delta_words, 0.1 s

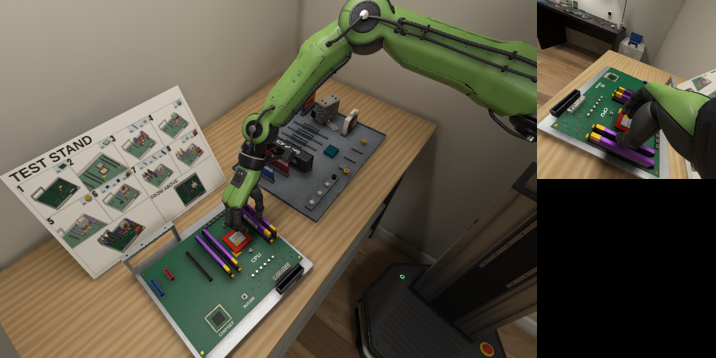R -46 645 391, 18 97 -18, -70 0 -71, 36, tips 15 21 125, 24 72 125, 7 72 125, -10 40 66. Base. Camera 730, 0 78 63, 100 0 0

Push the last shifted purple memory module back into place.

R left 6 down 4 near 6 tipaway 2 cw 1 tipleft 2 close 1t500500500i500500500m500500500r500500500
